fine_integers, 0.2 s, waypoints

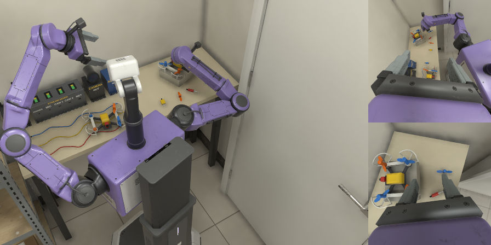R 300 -580 134, 13 -61 -78, -98 -20 -1, 60. L 306 -62 512, -6 -78 -63, -86 36 -37, 94. Base. Camera -637 470 1318, 46 -48 -75, -71 -71 2
29960,-57978,13442,20369,-16641,7168,5980,30572,-6224,51193,11888,-21655,9918,9400,0,0,0

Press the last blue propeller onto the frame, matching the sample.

25302,-64302,6655,18994,-17678,6723,5980,30570,-6245,51186,11873,-21668,9860,9400,64,1,7
